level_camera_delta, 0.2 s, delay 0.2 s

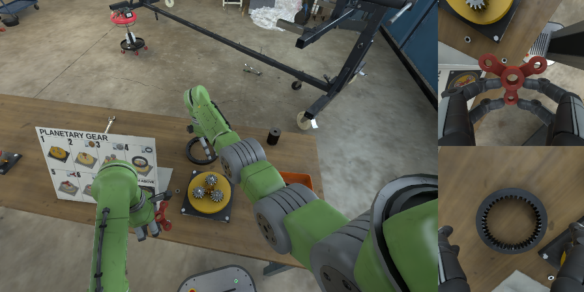R -76 696 545, 0 100 0, 54 0 -84, 126, tips 18 -97 131, 18 97 132, -18 97 132, -18 -97 132. L -209 616 181, 0 100 0, 33 0 -94, 27, tips 19 23 129, 18 -20 129, -18 -17 129, -18 18 129. Base. Head -13 53. Camera 756, 0 80 60, 100 0 0

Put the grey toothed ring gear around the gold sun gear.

R500532499t500500499i500500500m500500499r500500500 L500499500500500500485t500494497i499512493m499507497r499491495
